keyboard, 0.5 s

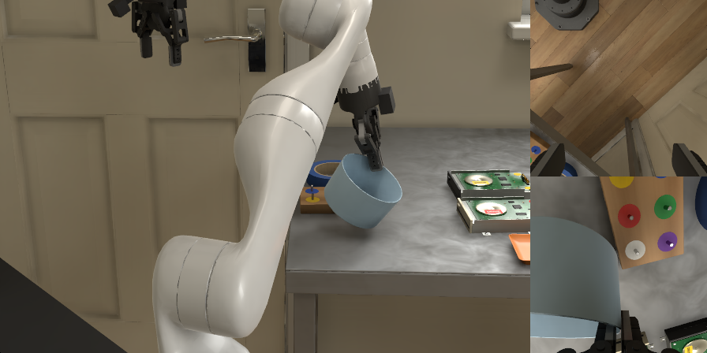R 186 514 1436, 25 97 7, 23 -13 96, 4. L -197 361 1574, 0 100 0, -66 0 75, 85. Camera 633, 0 36 93, 100 1 0

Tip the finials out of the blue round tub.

R> d45 r3 s5 i9 e11 j14 x3
